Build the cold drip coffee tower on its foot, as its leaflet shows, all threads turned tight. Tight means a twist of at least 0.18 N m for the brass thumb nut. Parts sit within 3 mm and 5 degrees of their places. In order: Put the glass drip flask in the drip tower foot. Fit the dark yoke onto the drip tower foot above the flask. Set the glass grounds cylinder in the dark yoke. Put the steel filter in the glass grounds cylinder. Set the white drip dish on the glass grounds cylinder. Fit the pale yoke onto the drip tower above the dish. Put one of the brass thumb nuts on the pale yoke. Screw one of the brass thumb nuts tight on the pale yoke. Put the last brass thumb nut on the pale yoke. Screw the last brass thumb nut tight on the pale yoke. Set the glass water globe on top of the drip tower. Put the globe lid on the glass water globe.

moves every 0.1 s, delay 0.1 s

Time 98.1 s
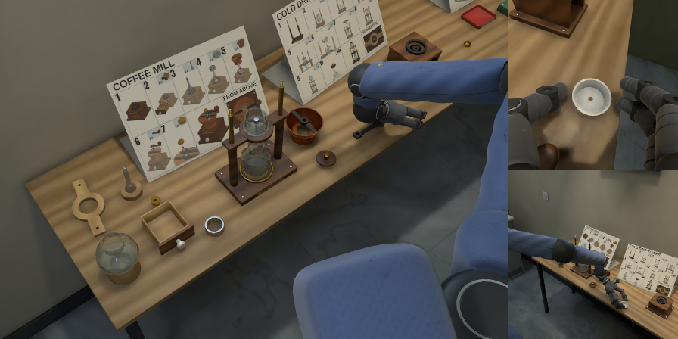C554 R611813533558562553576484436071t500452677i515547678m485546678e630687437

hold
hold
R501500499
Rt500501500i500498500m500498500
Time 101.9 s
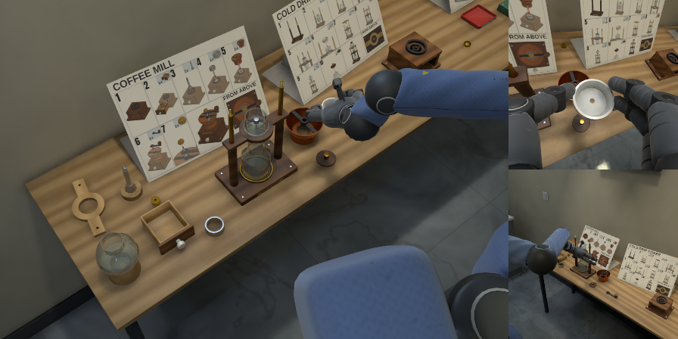C554 R545759490488562577595484528048t500464676i515530677m485539678e664675415

R450473470500481501500e501496498
R449475471500482501500e496493505
R447479472500483501500e489492510
R447488477499486500500e481493516
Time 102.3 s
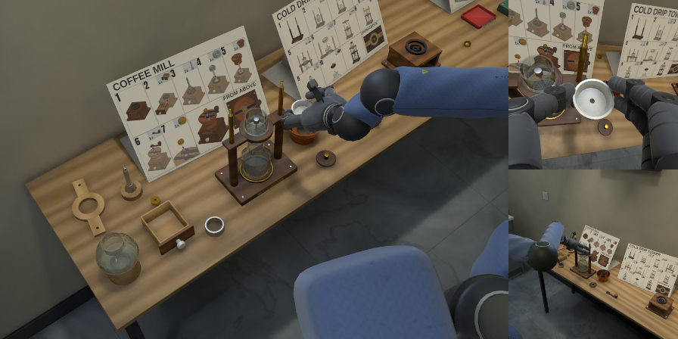C554 R525750478468562572585484551048t500464676i515530677m485539678e662673416

R451497485500489500500e476495519
R459505491499492500500
R471509495500494501500
R486501498500497501500
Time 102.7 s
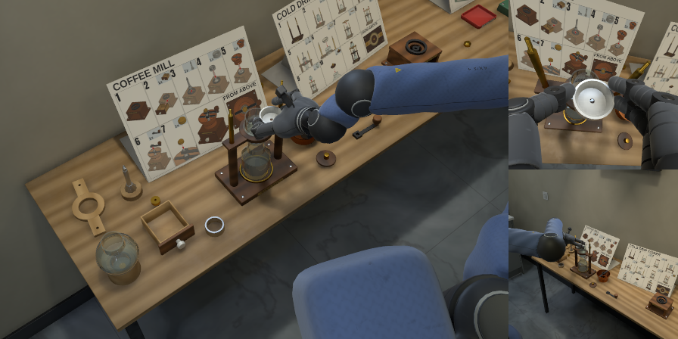C554 R507750473459563566577484562048t500464676i515530677m485539678e651669425

hold
R499498498m500489498
hold
hold
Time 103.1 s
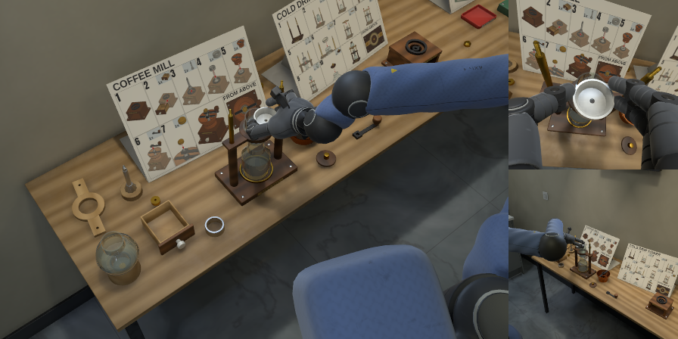C554 R504750473458563566576485563048t500464676i515530677m485539678e649670426

hold
R496498503
R492499508
R488500512499500499500
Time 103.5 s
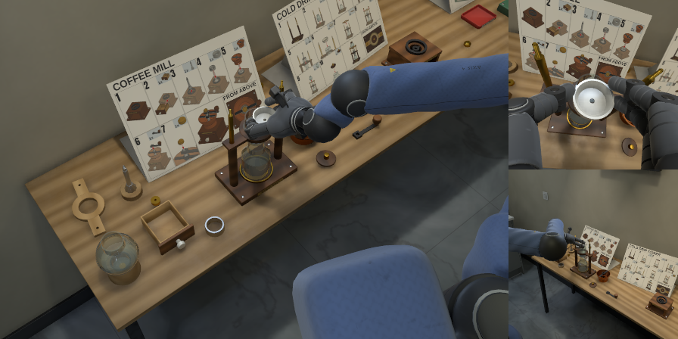C554 R503750474458562566576485564048t500464676i515530677m485539678e649670426

R487501513
R489502511
R493503506
R498504502
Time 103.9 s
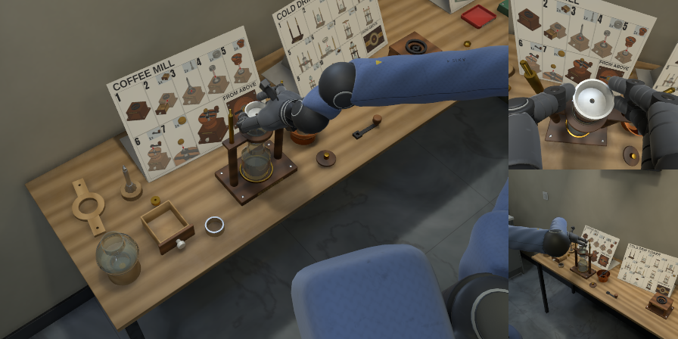C554 R499752480458564565576485564048t500464676i515530677m485539678e643669430

R500505499
R500506497
R500505497
hold
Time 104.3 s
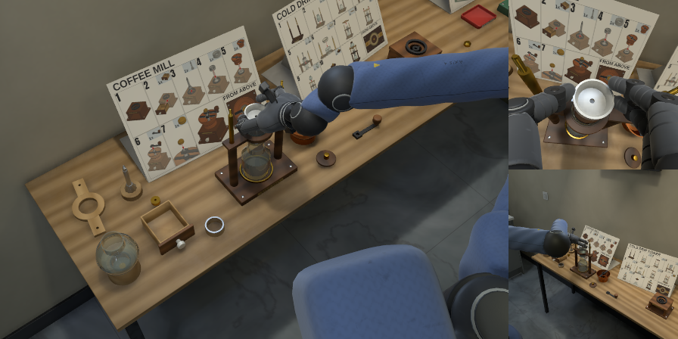C554 R498755480458564565576485564048t500464676i515530677m485539678e643670430

hold
hold
R499499498t500504499m500491498
Rt500502500m500497500
R500499498500500499500t500499500i500501500m500501500
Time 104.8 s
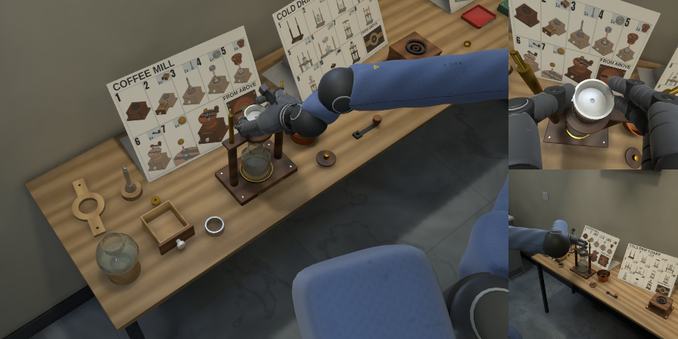C554 R498756480458563565576485564048t500463676i515530677m485539678e643671430

Rt500498500i500503500m500502500
R502492494t500497500i500504500m500503500
R505485489t500496500i500505500m500504500e508495494
R509477484t500494500i500510501m500505500e512493492
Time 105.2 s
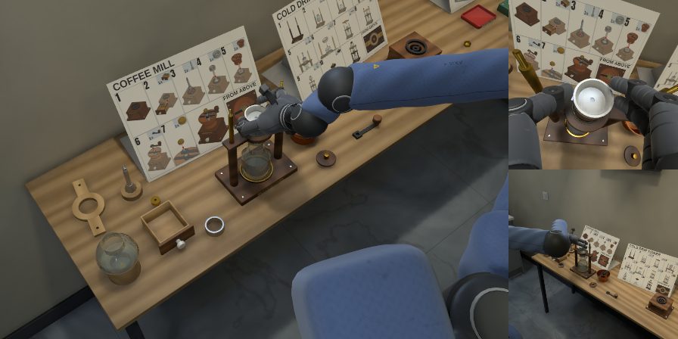C554 R499754479459564565575484564054t500461676i515533677m485541679e643670430

R511474480499501501500i500510501m500502500e514493491
R508475473496505504500
R504478469493508506500
R499486472492509505500
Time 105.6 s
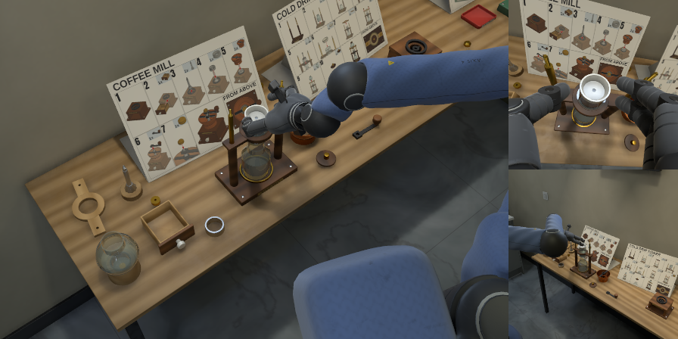C554 R503745470458564564578490561065t500456676i515542678m485544679e647667428

R495493481494507504500
R495498489
R498499495499502500500
hold
